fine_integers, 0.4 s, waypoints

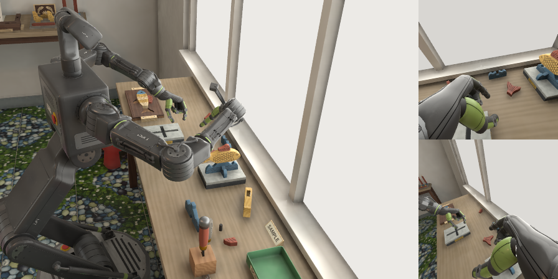R 449 -228 299, -32 62 -72, 89 46 0, 61, tips 16 -4 124, 15 99 126, 6 44 74, -10 40 66, -21 39 60. L 474 69 141, -4 -49 -87, -99 12 -2, 23, tips 15 -21 124, 15 -74 125, 6 -43 74, -10 -40 66, -21 -39 60. Base. Camera -329 -1410 1105, 46 70 -54, 85 -53 4
44865,-22755,29891,-12650,-20765,-5171,6056,1550,-438,12436,1462,9876,12571,639,4361,7427,-976,4000,6577,-2134,3918,5955,47396,6932,14075,18039,-20445,4923,2302,1495,-2051,12400,1542,-7378,12497,603,-4329,7448,-972,-3996,6649,-2140,-3881,5977,0,0,0

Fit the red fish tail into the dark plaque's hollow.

44878,-22862,29877,-12657,-20767,-5162,6112,1544,-443,12433,1467,9967,12578,640,4363,7438,-980,4007,6575,-2101,3929,5880,52070,-613,9698,23412,-17011,5103,2322,1500,-2016,12405,1527,-7396,12498,601,-4330,7460,-974,-3997,6654,-2122,-3882,5989,-1,-11,-1
